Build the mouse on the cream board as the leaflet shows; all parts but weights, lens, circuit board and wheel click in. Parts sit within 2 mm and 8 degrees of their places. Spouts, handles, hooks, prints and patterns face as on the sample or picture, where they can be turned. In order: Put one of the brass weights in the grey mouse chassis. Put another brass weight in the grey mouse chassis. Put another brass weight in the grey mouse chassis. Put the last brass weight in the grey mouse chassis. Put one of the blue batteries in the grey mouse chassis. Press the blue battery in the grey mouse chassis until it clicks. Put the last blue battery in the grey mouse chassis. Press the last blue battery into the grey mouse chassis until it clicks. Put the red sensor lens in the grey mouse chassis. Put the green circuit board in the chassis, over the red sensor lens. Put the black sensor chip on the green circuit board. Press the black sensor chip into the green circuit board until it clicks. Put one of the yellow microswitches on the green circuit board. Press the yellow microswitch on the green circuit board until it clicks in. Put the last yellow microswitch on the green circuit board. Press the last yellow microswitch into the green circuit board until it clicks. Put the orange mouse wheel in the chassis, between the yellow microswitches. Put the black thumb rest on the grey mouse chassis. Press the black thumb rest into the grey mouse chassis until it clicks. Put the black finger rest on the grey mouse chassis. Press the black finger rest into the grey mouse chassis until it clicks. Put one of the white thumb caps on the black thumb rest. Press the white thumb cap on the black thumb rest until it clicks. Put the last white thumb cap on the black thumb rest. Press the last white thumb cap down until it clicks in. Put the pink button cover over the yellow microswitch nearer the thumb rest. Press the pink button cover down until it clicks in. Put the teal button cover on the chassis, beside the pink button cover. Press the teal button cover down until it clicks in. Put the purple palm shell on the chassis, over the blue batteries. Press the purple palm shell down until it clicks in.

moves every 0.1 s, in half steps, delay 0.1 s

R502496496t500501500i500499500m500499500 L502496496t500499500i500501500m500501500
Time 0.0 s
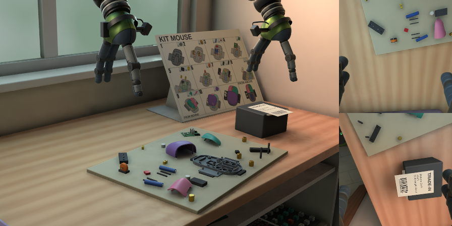C517 R573565566500600500440500580126t500425646i512574647m488574647e605480509 L476561497500600500561500421126t500575645i512426647m488426647e511475443

R494504501508508501500t500509500i500491500m500491500 L493504491502492504500t500491500i500509500m500509500
R478514506522520502500t500512500i500488500m500488500 L474516482507480509500t500488500i500512500m500512500
R464524503538538502500t500511500i500489500m500489500 L456532462510460517500t500489500i500511500m500511500
R453526492549558503500t500510499i500490499m500490499 L438542438512440523500t500489500i500511500m500511500
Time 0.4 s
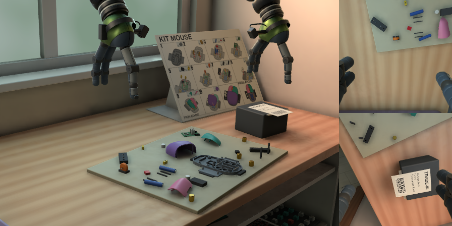C517 R571567567500600507445494583112t500435646i512564647m488564647e605481508 L473563496497600502566504425113t500566646i512436647m488436647e511477441

R449524475551572505500t500511500i500489500m500489500 L435546412510424523500t500489500i500511500m500511500
R454516460549582509500t500511500i500489500m500489500 L438544395510416523500t500489500i500511500m500511500
R461508443542588514500t500512500i500488500m500488500 L451536388510412519500t500499500i500500499m500500499
R469502427532590521500t500511500i500489500m500489500 L463530381510410517500t500490500i500507500m500507500
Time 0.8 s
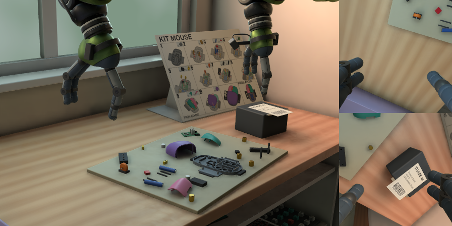C517 R563571564506593535485466593088t500447646i512552647m488552647e607493495 L462571481482598502591518462089t500553646i512448647m488448647e513490427

R474496412522590524500t500511500i500489500m500489500 L478520377509408513500t500497500i500504500m500504500
R480492397515590527500t500511500i500488500m500488500 L494514374509408509500
R483488389505588530500t500512500i500488500m500488500 L510504374511408505500t500494500i500506500m500506500
R487484385497582530500t500512500i500488500m500488500 L524496375510408503500t500482498i500514499m500514499
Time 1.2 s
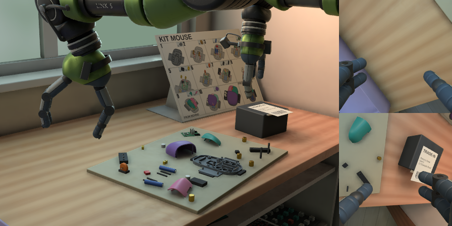C517 R558571548516589542540456580061t500460646i512539647m488539647e614503478 L458575459475597495595525517081t500550646i512451647m488451647e521502408

R489480385491576531500t500512500i500488500m500488500 L541486378512408499500t500495500i500504500m500504500
R489478385485568530500t500513500i500488500m500488500 L553478384514408495500t500505500i500496500m500496500
R489474385481564528500t500513500i500487500m500487500 L566468393515410491500
R489470387477558528500t500504500i500498500m500498500 L575458404515412489500
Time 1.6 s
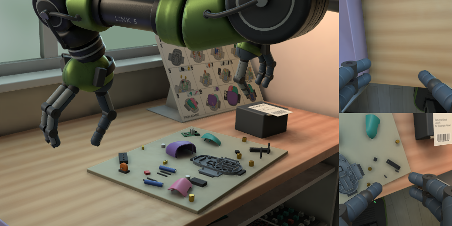C517 R556567528515594529578470555033t500475646i512525647m488525647e624509464 L465573438481598490571521567072t500544646i512456647m488456647e536510391

R491466388474554527500t500510497i500492498m500492498 L582448416517414484500
R492464390470550527500t500505500i500495500m500495500 L588442427519418484500
R493464402472542523500t500510497i500492498m500492498 L583442444519428484500
R495468422476534518500t500518492i500485495m500485495 L571448461517444486500
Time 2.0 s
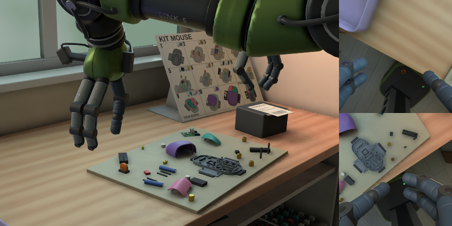C517 R553561508506599510595491529017t500484645i512517646m488517646e633511455 L479564424494600495529507595080t500549646i512452647m488452647e556511380

R497478448483522512500t500503499i500497499m500497499 L546464478511464489500
Rt500508497i500493498m500493498 L523482490
Rt500489505i500506503m500506503
hold
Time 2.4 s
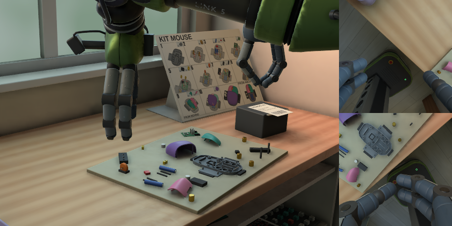C517 R553558499500600500598500517000t500493641i512509644m488509644e638511450 L487558420500600500509500600080t500549646i512452647m488452647e568510377

L500500498500500500500
R502498498i500503501m500503501
hold
hold
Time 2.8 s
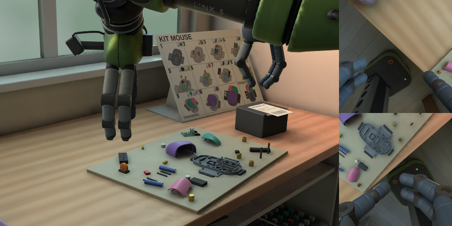C517 R552558499500600500598500517013t500484645i512514646m488514646e638511450 L487558420500600500509500600080t500549646i512452647m488452647e568510377

L504498496
hold
hold
hold
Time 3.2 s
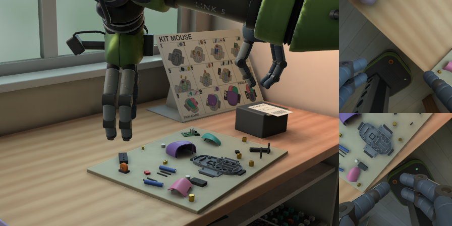C517 R553558499500600500598500518014t500484645i512515646m488515646e638511450 L487558420500600500509500600080t500549646i512452647m488452647e568510377

hold
hold
B502495502
B507487507
L504498502 B512476512
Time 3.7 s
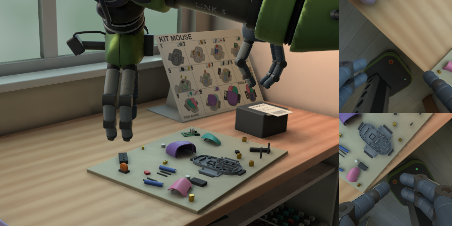C517 R553558499500600500598500518014t500484645i512515646m488515646e639511451 L488558420500600501508499600080t500549646i512452647m488452647e568510377

B517467516
B521459520
B525452524
B527447527
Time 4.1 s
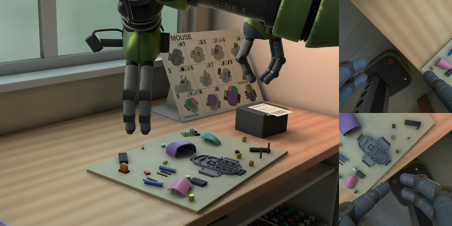C517 R555558512500600500597500523014t500484645i512515646m488515646e642512465 L494558429500600501503499600080t500549646i512452647m488452647e576510389

B529443528
B531441530
B532440531
B531441530
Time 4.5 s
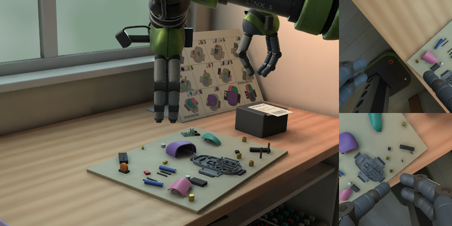C517 R557558532500600500595500531014t500484645i512515646m488515646e648511493 L503558444500600501494499600080t500549646i512452647m488452647e588510411

B530443528
B528446527
B525451525
B521458521
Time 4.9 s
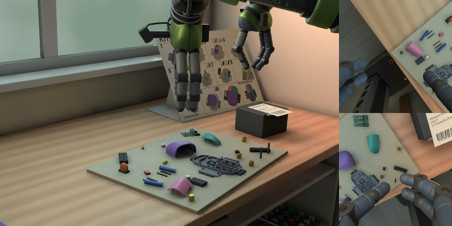C517 R557558553500600500592500539014t500484645i512515646m488515646e651511521 L511558461500600500486500599080t500549646i512452647m488452647e598510434

B517466517
B513475513
B508484508
hold
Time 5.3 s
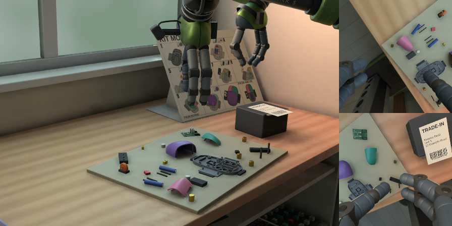C517 R556558564500600500590500544014t500484645i512515646m488515646e652512539 L515558470500600500481500598080t500549646i512452647m488452647e604510449

hold
hold
R502502496 L502504496 B500499500
R502514502e498514500 L502512502e498514500
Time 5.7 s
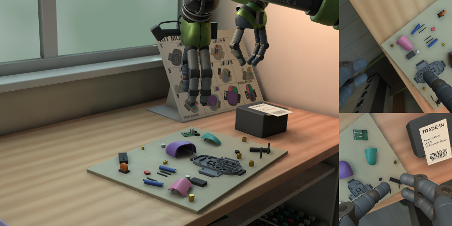C517 R556558563500600500590500544014t500484645i512515646m488515646e652512540 L515558469500600501481499598080t500549646i512452647m488452647e604510451

R501530506e498530500 L503528506e498530500
R503546506e498544500 L502544504e500546500
R502556500e500550500 L502558500e500550500
R502558496e502552500 L502560496e500552500
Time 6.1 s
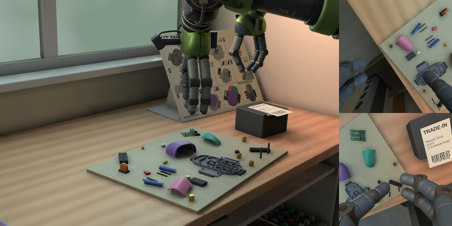C517 R556564565500600500590500544014t500484645i512515646m488515646e652516541 L515564471500600500481500598080t500549646i512452647m488452647e604514451

R502556496e500552500 L502558496e500552500
R502552498e500552500 L502552498e500552500
R502550500e498552500 L502550500e500552500
R502550502e500552500 L502550502e500552500
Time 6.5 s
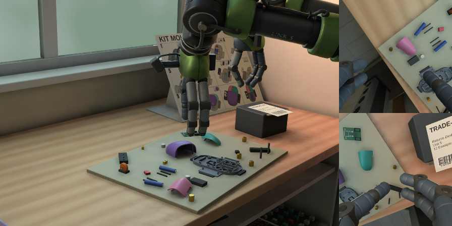C517 R556574564500600500590500544014t500484645i512515646m488515646e652525541 L515574470500600500481500598080t500549646i512452647m488452647e604523451

R502550500e500552500 L502550500e500552500
R502552500e500552500 L502550500e500552500
R502550498e500552500 L502548498e500552500
R502546500e498552500 L502544500e500552500
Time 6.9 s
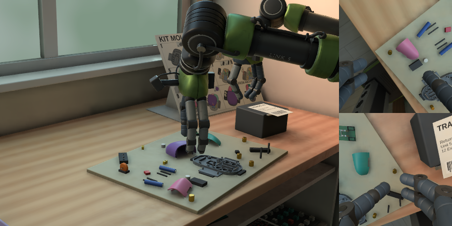C517 R556583564500600500590500544014t500484645i512515646m488515646e652534541 L515583470500600500481500598080t500549646i512452647m488452647e604532451

R502534500e498550500 L502534500e498550500
L502520500
hold
hold
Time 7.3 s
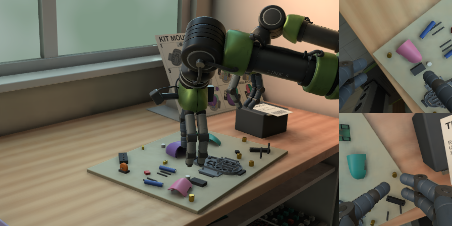C517 R556589564500600500590500544014t500484645i512515646m488515646e652542541 L515589470500600500481500598080t500549646i512452647m488452647e604541451

hold
R502502498
hold
L502498500500502500500t500498500i500503500m500503500
L505486493500512500500t500489500i500512500m500512500
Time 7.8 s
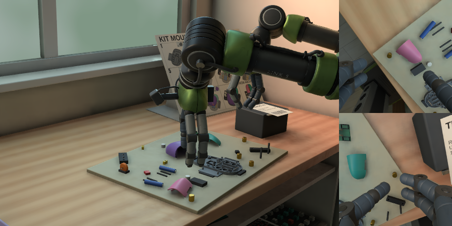C517 R556589564500600500590500544014t500484645i512515646m488515646e652542541 L515589470500600500481500598080t500549646i512452647m488452647e604541451

L511472489500526500500
L515474485500554500500t500489500i500512500m500512500
L517490484500576500500t500488500i500512500m500512500
L513522485500572500500t500488500i500512500m500512500
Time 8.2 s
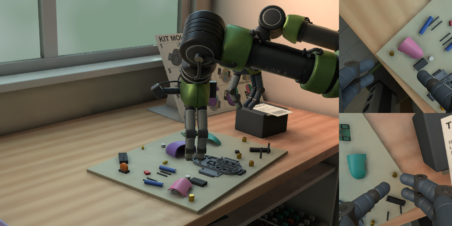C517 R556589564500600500590500544014t500484645i512515646m488515646e652542541 L516586469500600500496500600059t500539646i512463647m488463647e603541451

L511550489500554500500t500488500i500512500m500512500
L507570491500528500500t500487500i500512500m500512500
L507578493
L508576495t500491497i500506498m500506498
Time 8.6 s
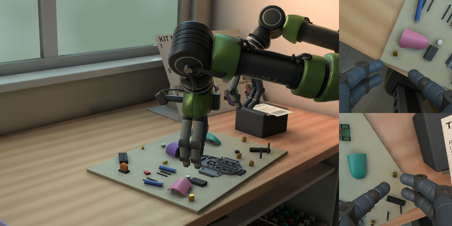C517 R556589564500600500590500544014t500484645i512515646m488515646e652542541 L518592467500600500531500595031t500525646i512476647m488476647e599542452

L508568497t500497500i500503500m500503500
L504546498t500494498i500504499m500504499
L502524498t500485494i500512496m500512496
Lt500500501i500501500m500501500
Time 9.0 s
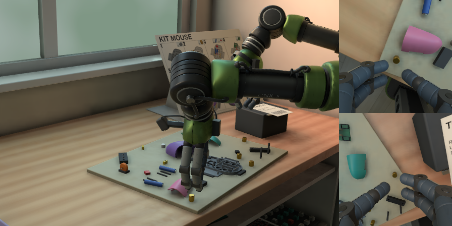C517 R556589564500600500590500544014t500484645i512515646m488515646e652542541 L519604466500600500532500595018t500517645i512482646m488482646e599542452

Lt500492497i500507498m500507498
Lt500508504i500496503m500496503
Lt500505502
hold
